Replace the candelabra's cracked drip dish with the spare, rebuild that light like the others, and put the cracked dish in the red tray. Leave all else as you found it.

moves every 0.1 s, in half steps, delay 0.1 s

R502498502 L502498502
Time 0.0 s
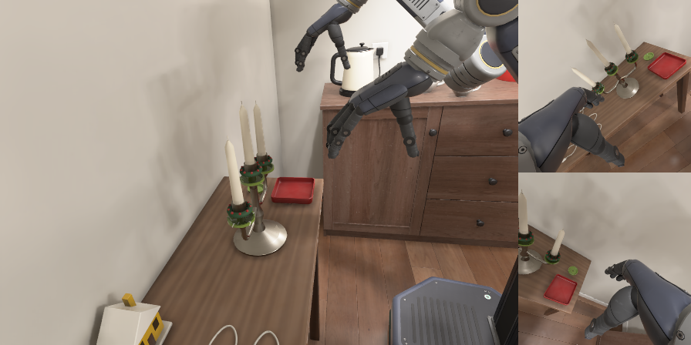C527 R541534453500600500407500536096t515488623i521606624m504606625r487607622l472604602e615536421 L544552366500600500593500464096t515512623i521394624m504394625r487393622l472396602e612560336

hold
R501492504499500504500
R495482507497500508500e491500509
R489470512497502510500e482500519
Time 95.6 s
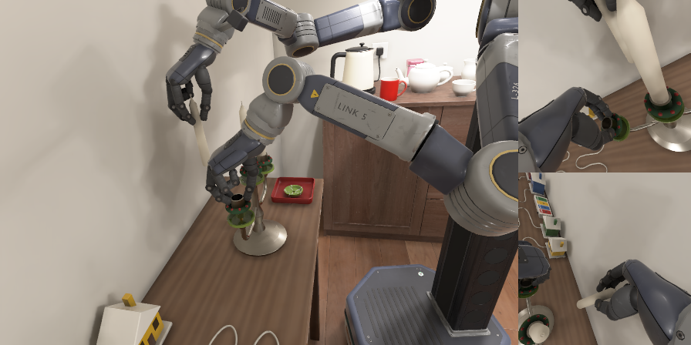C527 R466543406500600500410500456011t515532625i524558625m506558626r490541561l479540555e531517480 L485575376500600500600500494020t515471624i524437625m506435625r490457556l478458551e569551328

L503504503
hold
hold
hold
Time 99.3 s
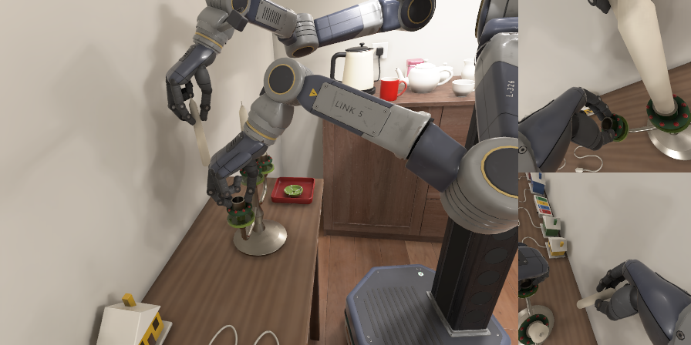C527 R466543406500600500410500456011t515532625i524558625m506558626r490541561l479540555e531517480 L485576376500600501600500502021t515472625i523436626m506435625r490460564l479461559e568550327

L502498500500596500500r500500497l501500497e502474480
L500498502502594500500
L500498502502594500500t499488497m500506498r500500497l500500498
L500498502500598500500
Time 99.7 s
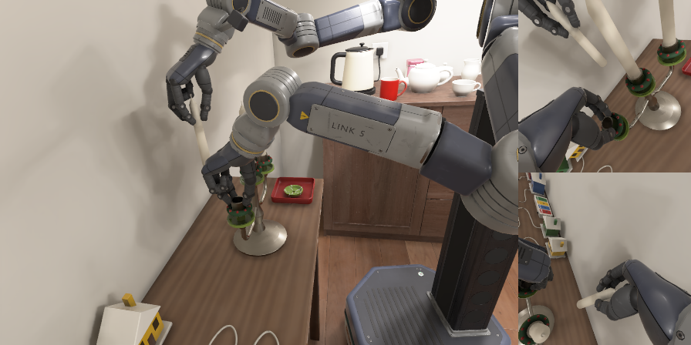C527 R466543406500600500410500456011t515532625i524558625m506558626r490541561l479540555e531517480 L485576376501600500577499436020t516471624i523436625m506436625r490460561l479461555e570545323

L500498502500600500500m500505499r500499497l500499498
L502498502502600500500e424458539
L502498502502602500500
L502498502500602500500t498487497r499499499l500499499
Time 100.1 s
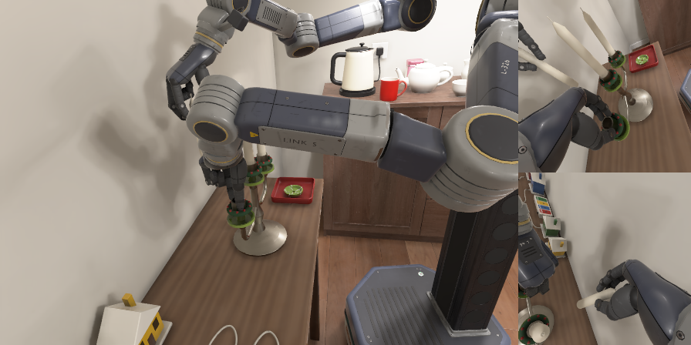C527 R466543406500600500410500456011t515532625i524558625m506558626r490541561l479540555e531517480 L485576376500600500513500401020t516471624i523436625m506436625r490460558l479460553e557538328

L501498504500600500500t498488497
L501496504500576500500t499495499i500503499m500502499r500499500
L501496504500536498500t500501500i499500500m500500499r501501500l500501501
L501498504498484500500t500502500i500499500m500499500e504498493
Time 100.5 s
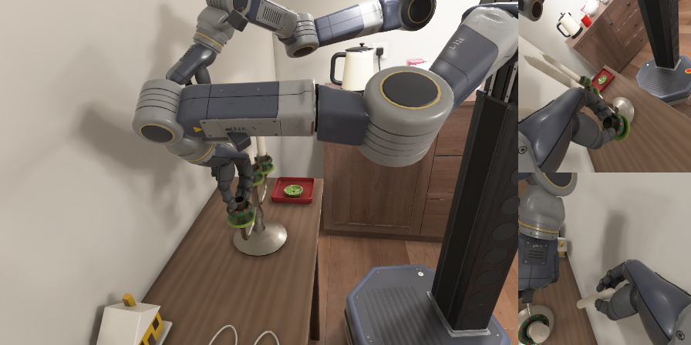C527 R466543406500600500410500456011t515532625i524558625m506558626r490541561l479540555e531517480 L485576376500600500447500415021t516471625i524435625m506435626r490459557l478459552e542529341

L503498503498436500500t499503500i500498500m500497500
L506498501500408500500t499503500i500497500m500496501
L504498501500400500500m500497500e576548439
L503498503500398500500r500500502l501500502
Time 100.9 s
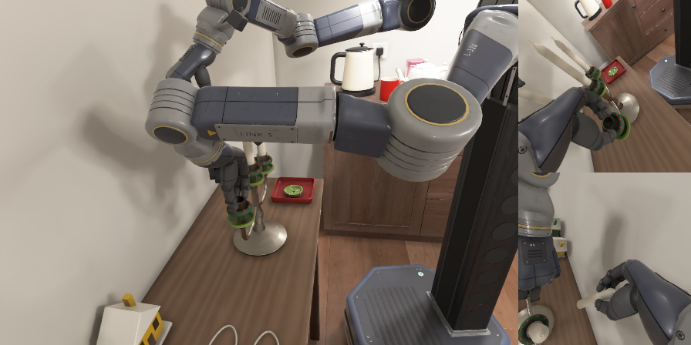C527 R466543406500600500410500456011t515532625i524558625m506558626r490541561l479540555e531517480 L485576376500600499483499401027t516475625i524433626m506432626r491460557l478460553e550534334

L503498505500398500500t499500500r500500503l501501504e572536458
L503496505502400500500r499500507
L503498503502404500500r499499504l500500504
L503498503500404500500r499499503e534538503
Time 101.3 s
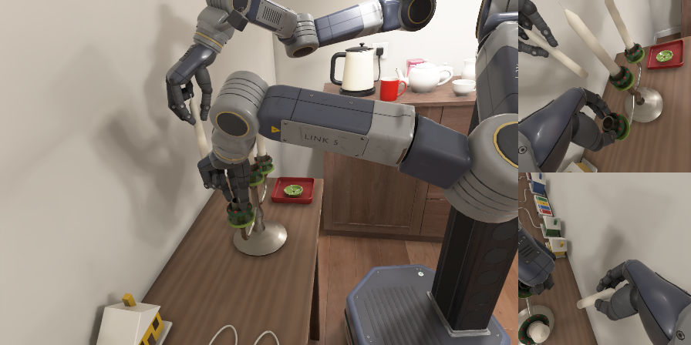C527 R466543406500600500410500456011t515532625i524558625m506558626r490541561l479540555e531517480 L485576376500600500556499417029t516476625i524431626m506431625r491460561l479461556e566542324

L501498504500404500500r500500502l500500502
L502498502500402500500t500494500i500506500m500505500r500500503
L502498502500400500500
L502498502500418502500t500494500i500506500m500505500r500500501
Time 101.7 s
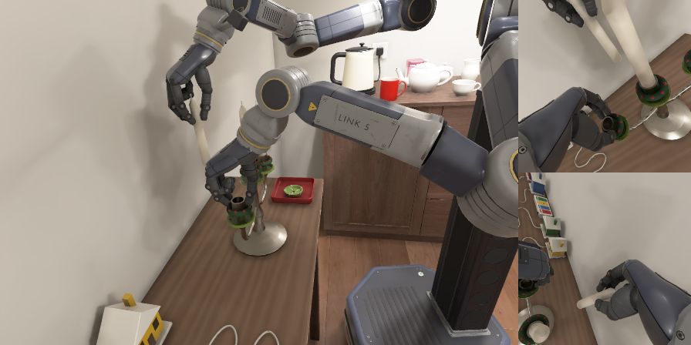C527 R466543406500600500410500456011t515532625i524558625m506558626r490541561l479540555e531517480 L485576376500600500597500476027t515474625i524432626m506432625r490460565l479461559e571549326

L502498502498460500500t500496499i500502499m500501499
L502500502498510498500t502491497i500503498m500502498r500500498l500500499
L502500500498560498500t503487496i499504498m500504498r500500497l501500497
L502500500500588500500i499505499r500500497e523480470
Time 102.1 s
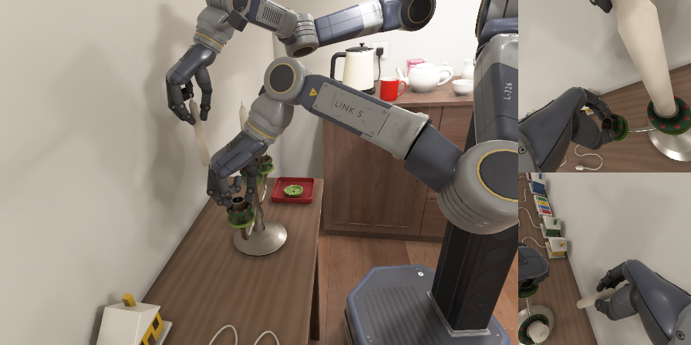C527 R466543406500600500410500456011t515532625i524558625m506558626r490541561l479540555e531517480 L485576376500600500600500507022t514473625i524436625m506435625r490460566l478461559e568551329

L502498500500596500500t501488497m500504499r500500497l501499497
L502498502500598500500r500500497
L500498502502598500500t499489497i499506498m500505498r500500497l500500498
L500498502502600500500r500500497l500500498
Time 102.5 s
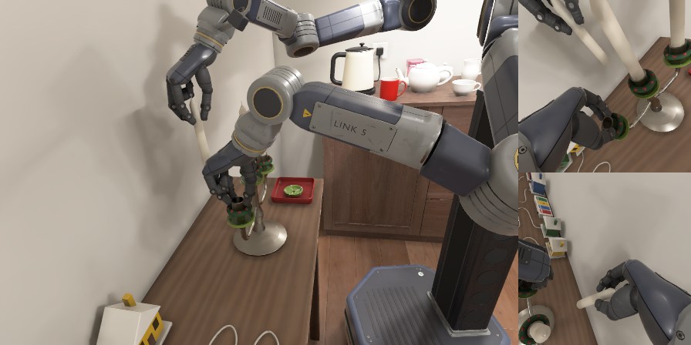C527 R466543406500600500410500456011t515532625i524558625m506558626r490541561l479540555e531517480 L485576376501600499581499441021t517471624i524436626m506435625r490460562l479460555e570546324

L502498502500600500500
L502498502500600500500m500504499r500499497l500499498
L502498502500602500500e417450546
L501498504500602500500
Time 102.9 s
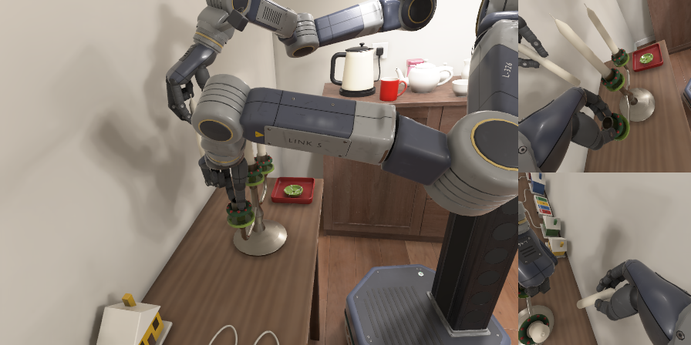C527 R466543406500600500410500456011t515532625i524558625m506558626r490541561l479540555e531517480 L485576376500600499519499402020t517471624i524436625m506436625r490460558l479460553e558540329

L501498504500602500500t498489497r500499499l500499499
L501496504500586498500
L501496504500546498500
Lr499499499
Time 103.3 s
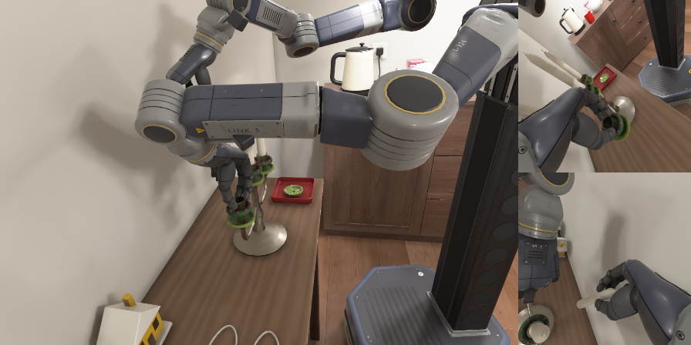C527 R466543406500600500410500456011t515532625i524558625m506558626r490541561l479540555e531517480 L485576376500600500450500414021t517471624i524435625m506435625r490458557l478459551e542530341

hold
hold
L503498505498502500500t499493498i499504499m500503499
L503498505500498500500t500499500i500501500m500501500
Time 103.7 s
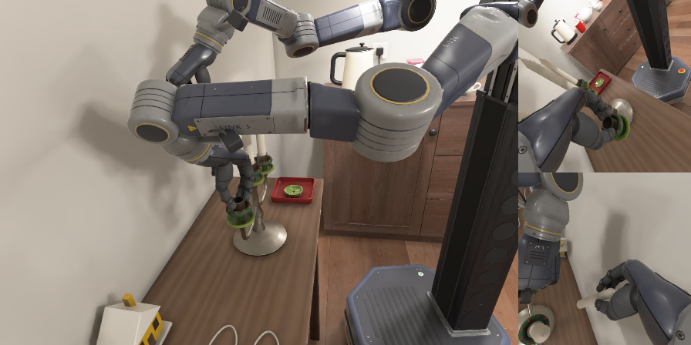C527 R466543406500600500410500456011t515532625i524558625m506558626r490541561l479540555e531517480 L485576376500600500445500417021t516471624i524436625m506435625r490458556l478458551e541529343

L503498505500460500500t500501500i500499500m500499500e525514469
L503498503500420500500t500502500i500497500m500497500
L506498499500402500500t500502500i500497500m500496500
L504498501500400500500e578548443
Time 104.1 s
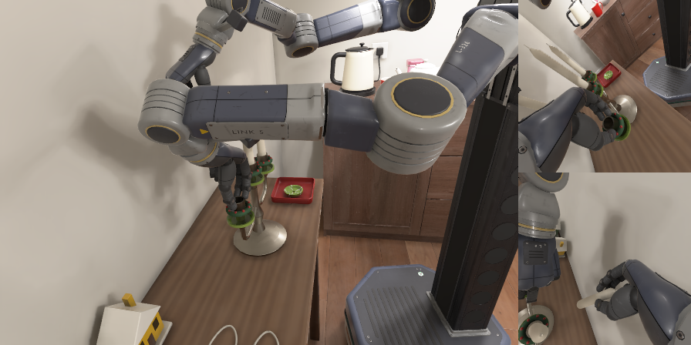C527 R466543406500600500410500456011t515532625i524558625m506558626r490541561l479540555e531517480 L484576376500600500472500404025t516474625i524434625m506434625r490458556l478458551e547533336

L503498503500400500500t500501500r500501502l500501501
L503498503500400500500i500499500l500500503
L503498503500400500500t499500500r500501506l500501503e561528474
L503498505500402500500r500501504l501503504
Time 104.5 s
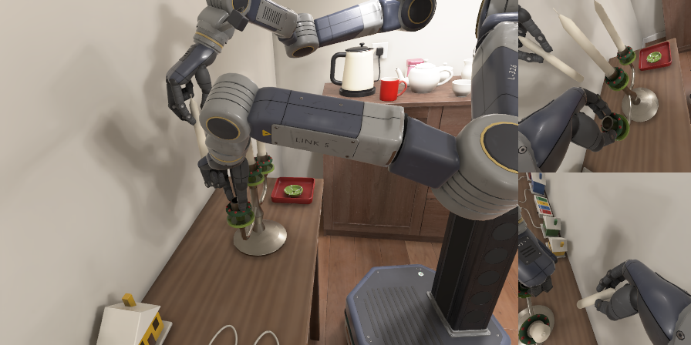C527 R466543406500600500410500456011t515532625i524558625m506558626r490541561l479540555e531517480 L485576376500600499546499411028t516475625i524432625m506432625r490459558l478459552e564543326

L503498505502404500500t499500500l501502504e527538510
L502498502502404500500t499497500i500503500m500502500r500501505l501501505
L502498500500402500500t499494500i500505500m500505500
L502498502498402500500i500505500r500500503
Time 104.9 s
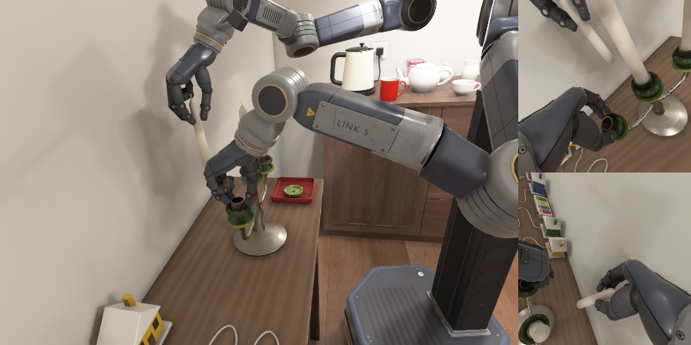C527 R466543406500600500410500456011t515532625i524558625m506558626r490541561l479540555e531517480 L485576376500600501594500466028t515475625i524432625m506432625r490460563l479461558e571550326

L502498502498434500500t500499500i500505500m500505500
L502498502498478500500t502495499i499501500m500502499
L502500500498530500500t503490497i499502499m500503498r500499498l500499498
L504500501498576500500t503486496i499503498m499504497r500500497l501500497
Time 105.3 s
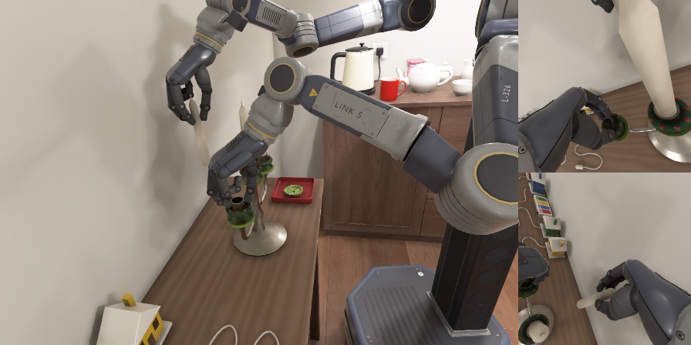C527 R466543406500600500410500456011t515532625i524558625m506558626r490541561l479540555e531517480 L485576376500600500599500512022t514473625i524436626m507435626r490460566l479461560e567552330

L504500501500596500500i499504498r500500497l501500497
L502498500502600500500t500488497i499507498m500506498r500500497l501499497
L500498502500600500500t499489497r500500497l501500497
L500498502500600500500r500500497l500500498
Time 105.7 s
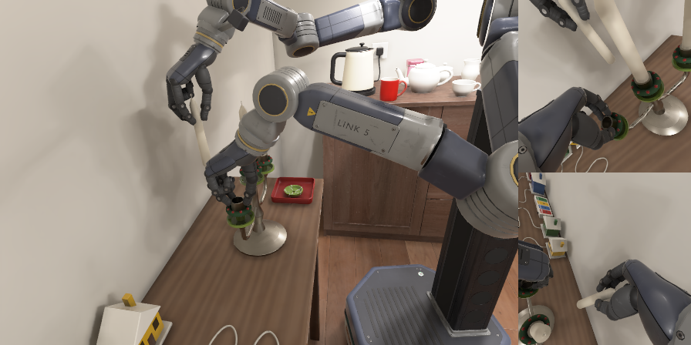C527 R466543406500600500410500456011t515532625i524558625m506558626r490541561l479540555e531517480 L485576376500600500586500449020t516470624i524435625m506435625r490460562l479461556e571549325

L502498502500600500500i499506499m500505499r500499497l500500498
L502498502500600500500e433458525
L502498502500600500500r500499497l500499498
L501498504500602500500
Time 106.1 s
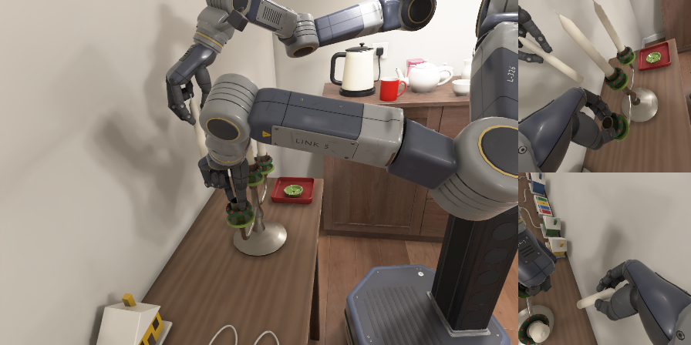C527 R466543406500600500410500456011t515532625i524558625m506558626r490541561l479540555e531517480 L485576376500600500528500404020t516471624i524436625m506435625r490459559l479460553e560542328

L501498504500602500500
L503498505500598500500t498490497i499505498m500504498r500499499l500499499
L503498505498568500500t499496499i500502499m500502499e447456556
Lt500501500i500499500m500499500r500500501l500500501
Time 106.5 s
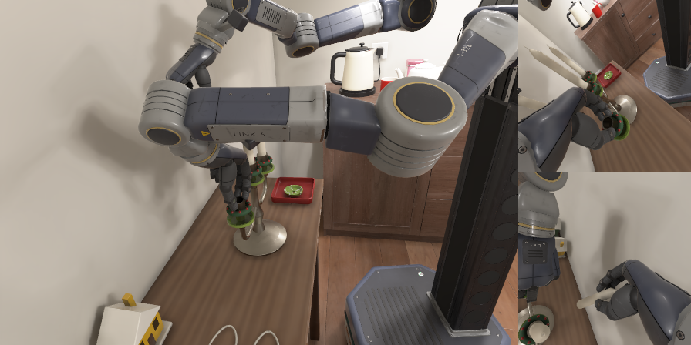C527 R466543406500600500410500456011t515532625i524558625m506558626r490541561l479540555e531517480 L485576376500600501455501411020t517471624i524435626m506435625r490459557l478459552e544531340

L503498503498474500500t500502500i500498500m500498500r500501501l500501501
L505498503498428500500t499503500i500497500m500496500
L506500501498404498500i500497500e568550439
L506498501500400500500
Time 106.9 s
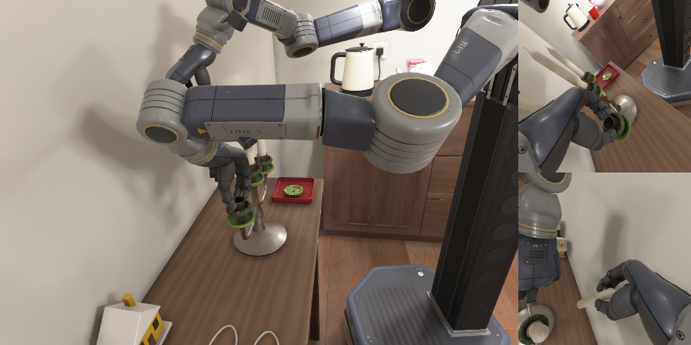C527 R466543406500600500410500456011t515532625i524558625m506558626r490541561l479540555e531517480 L484576376500600500468500405026t517474625i524433625m506433625r490459558l478460552e547533337

L504498501500400500500r500500501l501500501e575544453
L503498503500398500500t499500500r500501504l501502503
L503498503500400500500l501501505
L503498505502404500500
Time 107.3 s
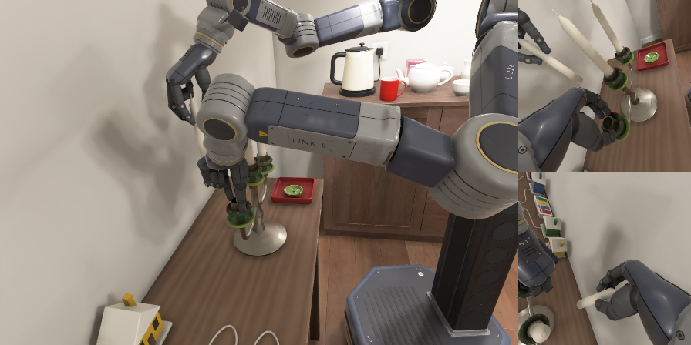C527 R466543406500600500410500456011t515532625i524558625m506558626r490541561l479540555e531517480 L485576376500600499543499410029t516475624i524431625m506431625r490460559l479460554e563543326

L501498504502404500500t499500500r500500502l500500503e530518492
L502498502500404500500t499499500i500501500r500500505l500500503
L503498503500402500500t499495500i500505500m500505500
L502498502500400500500t500495500i500505500
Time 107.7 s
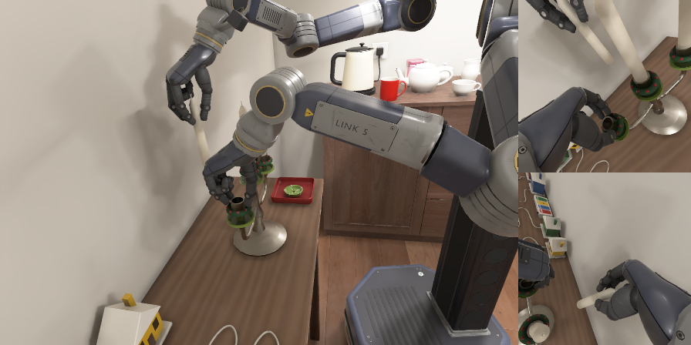C527 R466543406500600500410500456011t515532625i524558625m506558626r490541561l479540555e531517480 L485576376500600500593500462029t515475624i524431625m506431625r490460564l479461558e571548324

L500498502500426500500t500495500i500506500m500505500
Lt501497499i499501499m500500499
L504500501498520500500t502492498i499502499m500502499r500499498l500500498
L504500501498568500500t503488496i499503498m500504498r500500497l501500497e522482474
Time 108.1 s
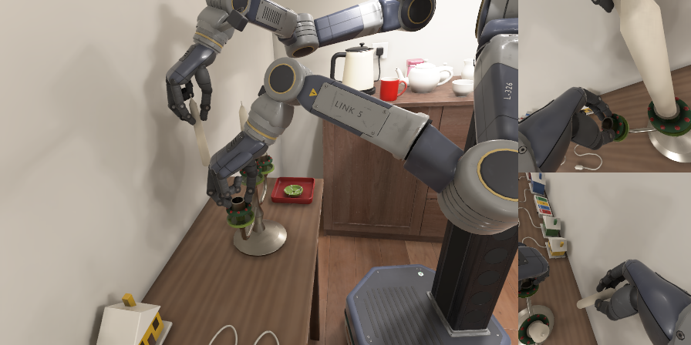C527 R466543406500600500410500456011t515532625i524558625m506558626r490541561l479540555e531517480 L485576376500600501599500512022t514473625i524436626m506435625r490460566l479461560e567551329

L502500500498592500500t502488497i499505499
L502498500500596500500m500505498r500500497l501499497
L502498502500594500500i499506499r500500497
L500498502500594500500t499490497r500500497l500500498
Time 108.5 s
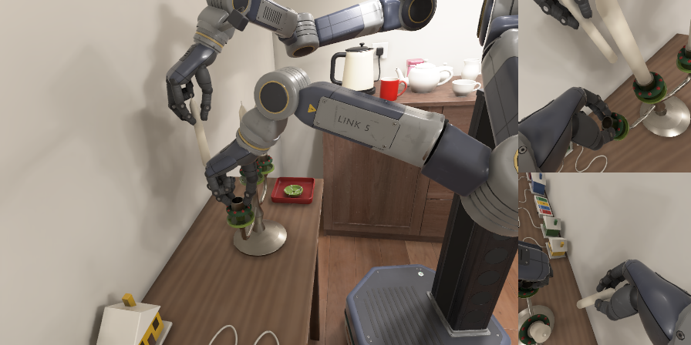C527 R466543406500600500410500456011t515532625i524558625m506558626r490541561l479540555e531517480 L485576376500600500589499454021t516471624i523435625m506435625r491460563l479461557e571547324

L502498502500596500500t499489497m500504499r500500497l500500498
L502498502502600500500
L502498502502602500500r499500497l500499498
L502498502500600500500e419450546
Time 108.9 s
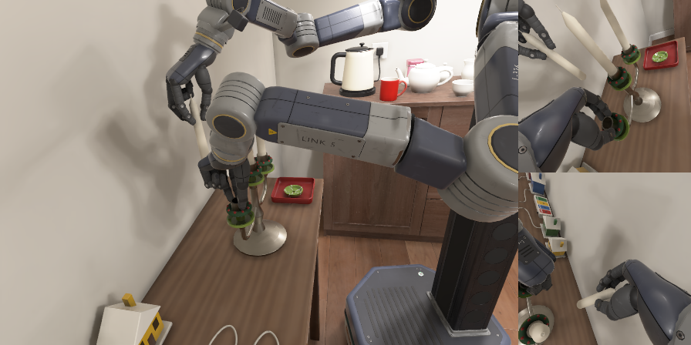C527 R466543406500600500410500456011t515532625i524558625m506558626r490541561l479540555e531517480 L485576376500600500535500406021t516471624i523436625m506435625r491460559l479460554e562541326

L501498504498600500500
L503498505498602500500t498489497r500499499l500499499
L503498505500582500500
L503496505500542500500
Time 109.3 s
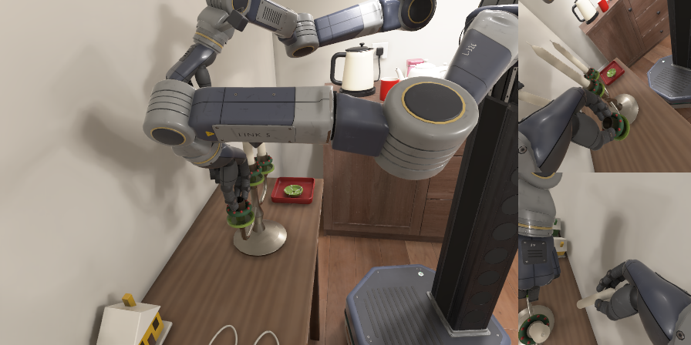C527 R466543406500600500410500456011t515532625i524558625m506558626r490541561l479540555e531517480 L485576376500600500461500408021t516471624i523435625m506435625r490460557l478459552e545531338

Lr500499499l500499499
hold
hold
L503498505498502500500t499494498i500503499m500502499
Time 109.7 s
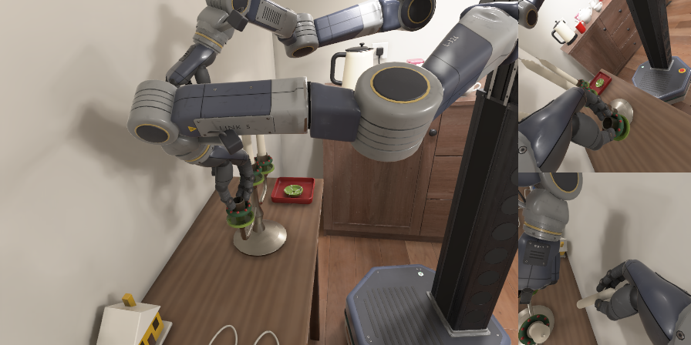C527 R466543406500600500410500456011t515532625i524558625m506558626r490541561l479540555e531517480 L485576376500600501445501417021t515471624i523435625m506435625r490459556l478458551e541529342

L503498505498496500500t500499500i500501500m500501500
L503498503498460500500t500501500i500498500m500499500e523514470
L503500503498420500500t500502500i500497500m500497500
L506500501498402500500t500502500i500497500m500496500
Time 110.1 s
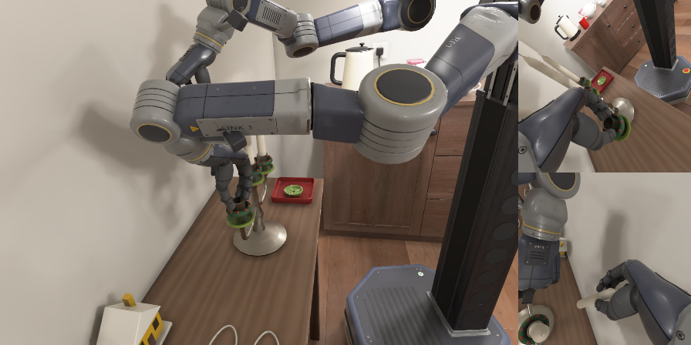C527 R466543406500600500410500456011t515532625i524558625m506558626r490541561l479540555e531517480 L484576376500600500455500411023t516473625i524435626m507435625r490458556l478458551e543530340

L506498501500398500500m500498500e578546441
L504498501500398500500
L503498503500400500500i500499500r500501502l500501501
L503498503502402500500r500501504l501503503e559528474
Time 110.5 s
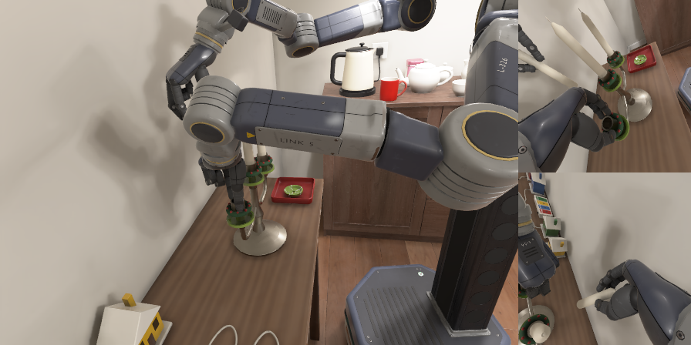C527 R466543406500600500410500456011t515532625i524558625m506558626r490541561l479540555e531517480 L485576376500600499529499404028t516475625i524432626m507432625r490458556l478458551e560540327

L503498505502404500500t499500500m500499500l501503504e545530489
L503498505500404500500r500500506l500500504e527540510
L502498502500404500500t499497500i500503500m500502500r500500506l500501506
L502500500500402500500t500494500i500506500m500505500r500500505
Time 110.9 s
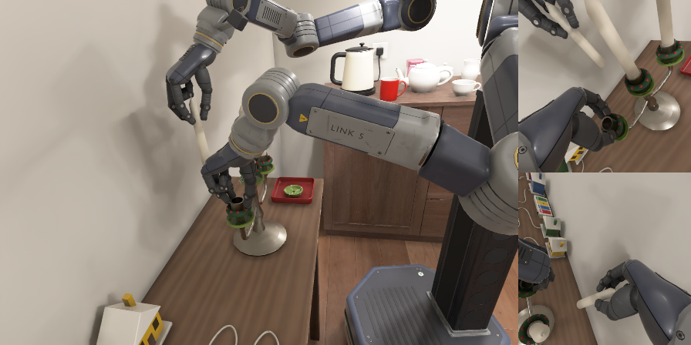C527 R466543406500600500410500456011t515532625i524558625m506558626r490541561l479540555e531517480 L485576376500600500586500449029t515475625i524431626m507431625r490460561l478460555e571548324

L502500502500402500500l501501503
L502498502498434500500t500499500i500501500m499500500
L502498500498478500500t501495498i499502499m500502499r500500499l500499499
L502500500498530500500t502490497i499504498m500504498r500500497l500500498
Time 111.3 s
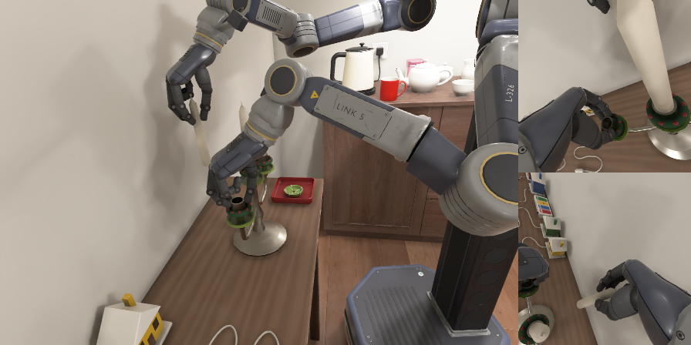C527 R466543406500600500410500456011t515532625i524558625m506558626r490541561l479540555e531517480 L485576376500600501599500511023t514472625i524435626m506433626r490460566l479461560e567552330

L502500500498574500500t502488497m500505498l501500497
L502498500500594500500i499505498r500500497l501499497e517474469
L502498500500596500500i499505499r500500497l501499497
L502498502500598500500i499506499r500500497
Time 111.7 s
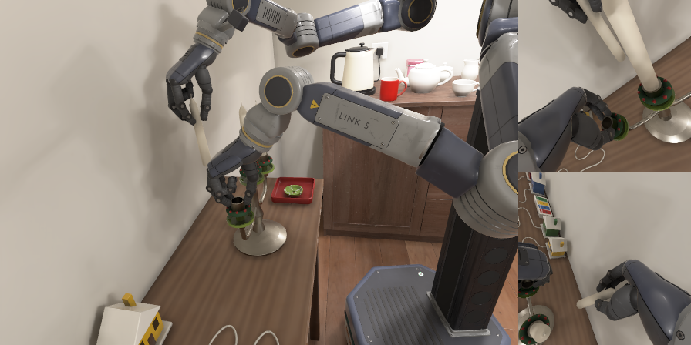C527 R466543406500600500410500456011t515532625i524558625m506558626r490541561l479540555e531517480 L485576376500600500594500467021t516471624i524435625m506434625r490460563l479461557e571549325

L502498502500600500500r500500497l500500498
L502498502502600500500
L502498502502600500500t499490497r500499497l500500498
L502498502500600500500
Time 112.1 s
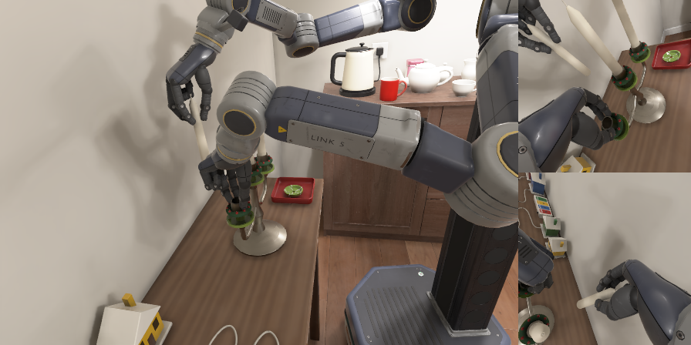C527 R466543406500600500410500456011t515532625i524558625m506558626r490541561l479540555e531517480 L485576376500600500547500412021t516471624i523435625m506435625r490460559l479460554e564544326

L501498504500600500500e418446550
L501498504500600500500t499489497r499499498l500499499
L503498505500600502500t499490498i500504499r499499499
L503496505500572502500t499496499i500502500m500501500
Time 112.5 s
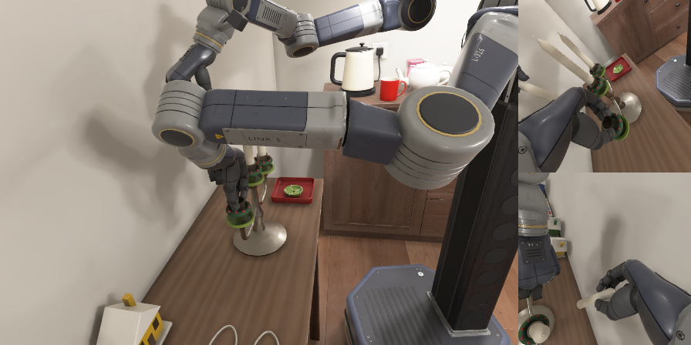C527 R466543406500600500410500456011t515532625i524558625m506558626r490541561l479540555e531517480 L485577376500600500473501404021t516471624i523436625m506435625r490459557l479460552e548533336

L503496505498532500500t500500499i500499500m500499500r501501501l500501501
L503498503498478500500t500501500i499498500m500498500
L504500501498430500500t499502500i500497500m500496500e546532446
L506500499498406500500m500498500
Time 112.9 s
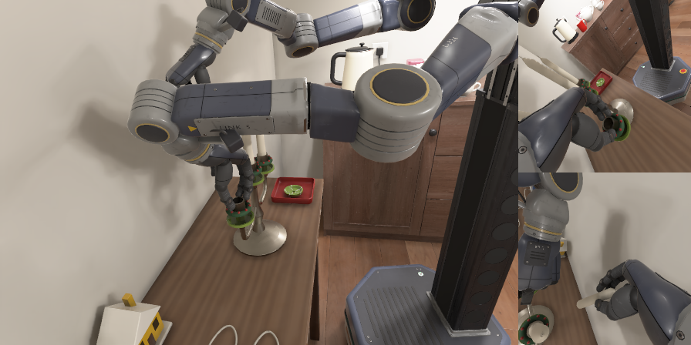C527 R466543406500600500410500456011t515532625i524558625m506558626r490541561l479540555e531517480 L484576376500600501451501413024t516474624i523434625m506434625r491459557l478460552e542530341

L504500501498398500500
L502498500500398502500e578544451
L503498503500398502500i500499500r500501502l501500502
L503498503500400500500r499501504l501502503
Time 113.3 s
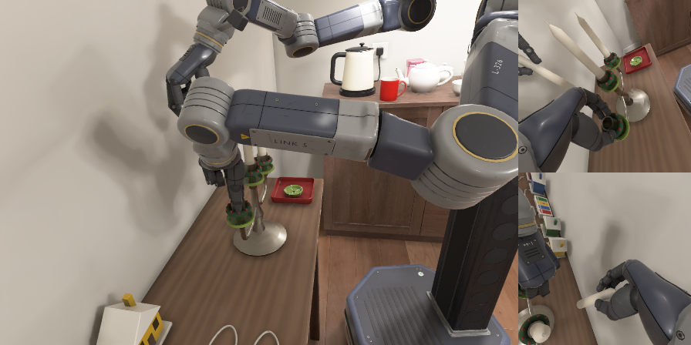C527 R466543406500600500410500456011t515532625i524558625m506558626r490541561l479540555e531517480 L485576376500600500523499403027t515475624i524432626m506432625r491459558l478460553e559540328

L503498503502402500500m500499501l500501505
L503498505502404500500t500501500e532536503
L501498504500404500500r500499504l500499503
L502498502500402500500t500495500i500506500m500505500r500500504l501499502
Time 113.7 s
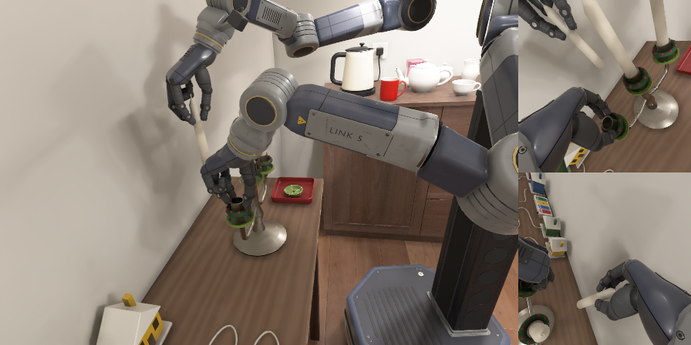C527 R466543406500600500410500456011t515532625i524558625m506558626r490541561l479540555e531517480 L485576376500600500583500445028t515475624i524431626m506431625r490460562l478462557e571548325

L502498502500400500500m500506500
L502498500500422500500i500506500m500506500r500500502
Lt500498499i500502499m500502499
L502500500498516500500t501493498i499503499m500504498r500499499l500500499
